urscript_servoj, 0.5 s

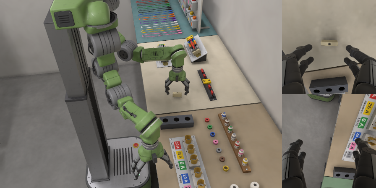R joints 69 -21 74 62 115 154 33, 220 -561 142, 0 0 -100, 98 22 0, 126, tips 18 -74 147, 18 74 147, -18 74 147, -18 -74 147. L joints -33 -13 56 64 129 135 -31, 423 -22 64, 0 0 -100, 97 -22 0, 84, tips 19 50 147, 18 -50 147, -18 -50 147, -18 50 147. Torso joints 761. Base. Camera 190 -1174 1057, 2 76 -65, 99 -8 -7
servoj([1.2060, -0.3607, 1.2902, 1.0786, 2.0039, 2.6901, 0.5785]) # right
rq_move(0) # right
set_thumb([0.018, -0.074, 0.147]) # right
set_index([0.018, 0.074, 0.147]) # right
set_middle([-0.018, 0.074, 0.147]) # right
set_ring([-0.018, -0.074, 0.147]) # right
servoj([-0.5718, -0.2318, 0.9763, 1.1152, 2.2534, 2.3596, -0.5356]) # left
rq_move(85) # left
set_thumb([0.019, 0.050, 0.147]) # left
set_index([0.018, -0.050, 0.147]) # left
set_middle([-0.018, -0.050, 0.147]) # left
set_ring([-0.018, 0.050, 0.147]) # left
set_torso([0.761])
set_base([0.000, 0.000, 0.0000])

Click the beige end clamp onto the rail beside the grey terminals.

servoj([1.2055, -0.3589, 1.2890, 1.0774, 2.0041, 2.6898, 0.5791]) # right
servoj([-0.5654, -0.2037, 0.9026, 1.1192, 2.3048, 2.2883, -0.4754]) # left
rq_move(123) # left
set_thumb([0.019, 0.039, 0.147]) # left
set_index([0.018, -0.039, 0.147]) # left
set_middle([-0.018, -0.039, 0.147]) # left
set_ring([-0.018, 0.039, 0.147]) # left
set_base([0.000, 0.000, -0.0001])
